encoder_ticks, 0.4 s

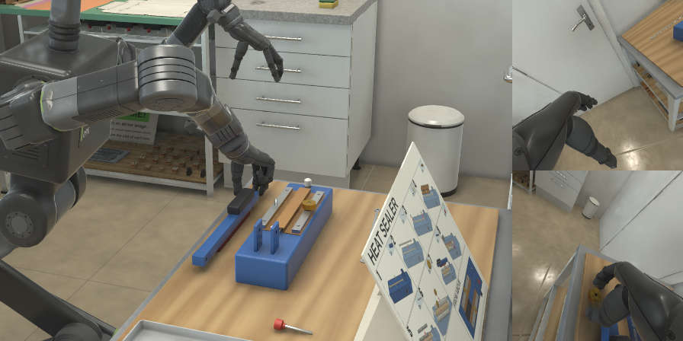R joints 122 14 -126 111 63 -25 57, 436 67 27, 0 2 -100, 48 88 2, 43, tips 15 18 124, 24 76 125, 6 76 126, -10 41 62, -21 39 56. L joints 16 69 35 125 76 -102 22, 386 428 195, 0 0 -100, -100 0 0, 96, tips 15 12 123, 21 -106 124, 4 -106 125, -13 -107 122, -28 -104 102. Torso joints 172. Base. Camera 736 -1506 753, -16 91 -39, 98 17 -1
3438,2207,617,3315,2764,1762,2697,43,15,18,124,24,76,125,6,76,126,-10,41,62,-21,39,56,2229,2830,2448,3468,2914,890,2294,96,15,12,123,21,-106,124,4,-106,125,-13,-107,122,-28,-104,102,172,0,0,2048

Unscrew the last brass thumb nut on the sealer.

3499,2212,621,3329,2851,1763,2667,43,15,17,124,24,77,125,6,76,126,-10,41,64,-21,39,58,2229,2830,2448,3468,2914,890,2294,96,15,12,123,21,-106,124,4,-106,125,-13,-107,122,-28,-104,102,172,0,0,2048
